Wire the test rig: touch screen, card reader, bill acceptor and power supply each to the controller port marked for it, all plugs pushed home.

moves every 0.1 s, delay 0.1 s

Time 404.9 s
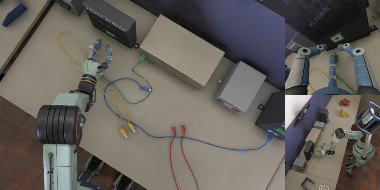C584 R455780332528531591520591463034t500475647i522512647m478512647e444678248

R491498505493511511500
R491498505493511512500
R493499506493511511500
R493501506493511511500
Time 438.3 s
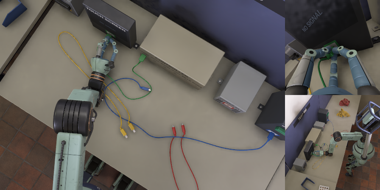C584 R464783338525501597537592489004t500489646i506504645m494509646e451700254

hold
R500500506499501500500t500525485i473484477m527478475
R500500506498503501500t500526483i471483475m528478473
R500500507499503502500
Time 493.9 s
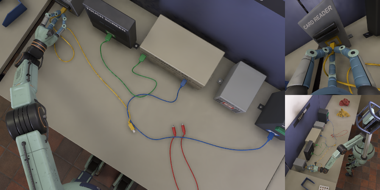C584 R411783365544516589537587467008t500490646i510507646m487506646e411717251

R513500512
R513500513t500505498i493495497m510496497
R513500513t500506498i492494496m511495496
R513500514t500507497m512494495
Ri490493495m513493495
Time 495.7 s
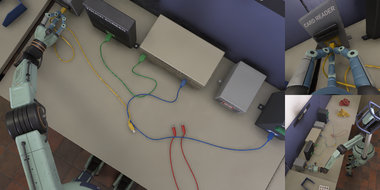C584 R411783365546517587544581462006t500491645i506507644m486505647e411717251

R508501507501501500500t500509495i490491493m518493490
R508501508t500510495i489491492m520492490
R509501509t500511494i488490491m520492489
R509500510t500512494i487490491m521491488
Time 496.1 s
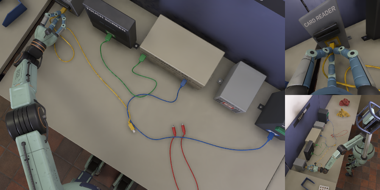C584 R411783365546516588544582462006t500491645i506506644m486505646e411717251

R510500511501501502500t500513493i486489490m522491487
R511501512i485488489m523490486
R511501513500501499500t500514492i484488488m524489485
hold
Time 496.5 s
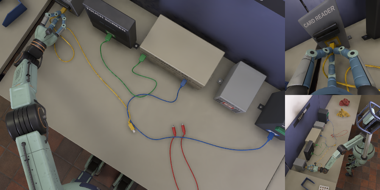C584 R411783365545516588543582463006t500492645i506507644m485505646e411718251

hold
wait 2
R508501509t500513493i485488490m524490487
R505501505
R503501502t500512494i486489491m522490488
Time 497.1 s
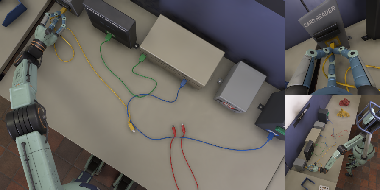C584 R411783365546516587543582462006t500492645i506507644m485505646e411717251

R502501501m522491488
R502501500t500512494i487490491
R501501500
hold
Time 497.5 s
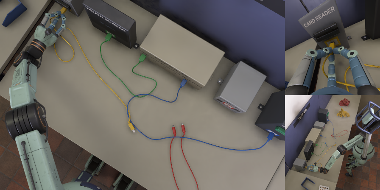C584 R411783365546516587543582462005t500491645i506506644m486505647e410717251

hold
hold
R501501500
R502500500i486490490m522491487
R502500500
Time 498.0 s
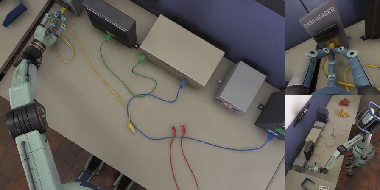C584 R411783364546516587543582463005t500491645i506506644m486505647e410717251

R503500500
hold
R503500501
hold
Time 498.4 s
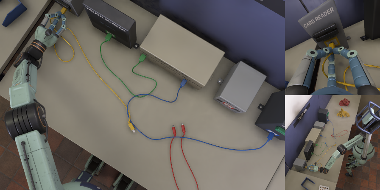C584 R411783364546516587543582463005t500491645i506506644m486504647e411716251

hold
R503499502t500514492i486489489m524490486
Ri485489488m525490485
R504499503
R505499504i484489488
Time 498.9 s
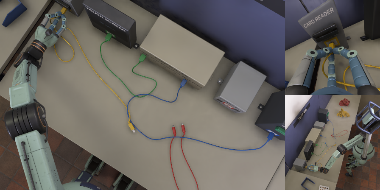C584 R411783364546516587543582462005t500491645i506506644m485504647e411716251

R506499505
R507499506
hold
R507499507
hold
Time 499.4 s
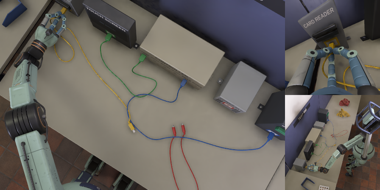C584 R412783364545517588543582462005t500491645i505506644m485504647e411715251

hold
R509499507t500515491i483488487m526489483
R510498508t500516490i482487486m527488482
R510498509
R511498509
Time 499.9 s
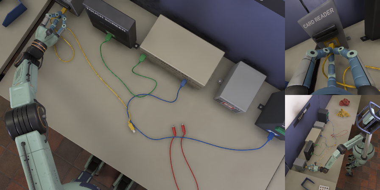C584 R413782365545517588543582462005t500492645i505505644m485504647e412715251

R510499508
R510499508
R510499509
R511499509
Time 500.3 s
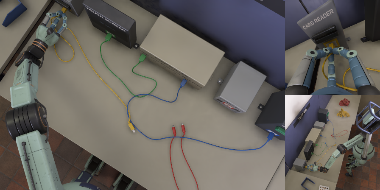C584 R413782365545517588543582462005t500492645i505505644m485504647e412715251

hold
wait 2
R505499505501501500500
R501500501500500500500
R500500500t500510494i489492491m521492488
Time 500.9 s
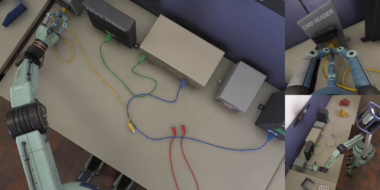C584 R413782365544517588543582462004t500492645i505505644m485504647e412714251

Rt500499499i502499499m509499496
Rt500491501i511504502m500504499
Rt500489502i512505503m498505500
Rt500489502m498506500
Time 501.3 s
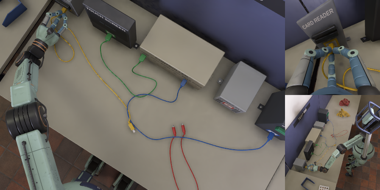C584 R413782365545517588543582462015t500484646i512507645m485507646e412714251

Rt500496501
Rm499501500
R500500499t500501500
R504498491
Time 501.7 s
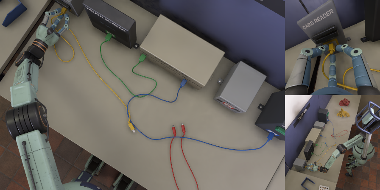C584 R413782364545517588543582462023t500480647i517510647m483510646e412714251

R509494482
R514485474498502501500
R518477468495505501500
R522472463490510502500
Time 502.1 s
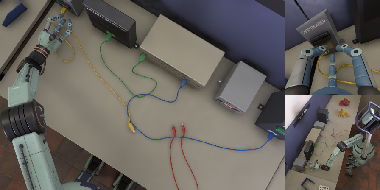C584 R418777354547520586541581458023t500480647i517510647m483510646e414698250

R527472459485515504500t500496500i504502500m496502500
R529475458481517505500
R529481458479519505500i503502500
R529487458479520505500
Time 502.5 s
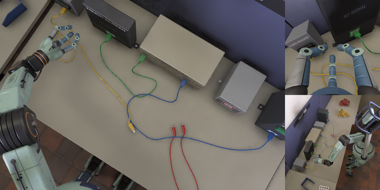C584 R433766333565546561521566428030t500477647i520512647m480511646e418676243

R528492460479520505500
R527495462479519505500
R526498464479519506500
R526499464479520506500
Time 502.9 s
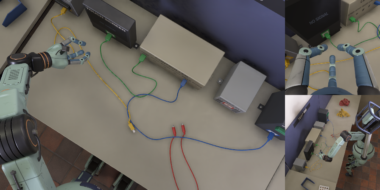C584 R445765315572564525494542409031t500477647i520512647m479512646e423668240

R526499465479519506500
R526500465479519505500
R526500465479519505500
R527501464479519506500
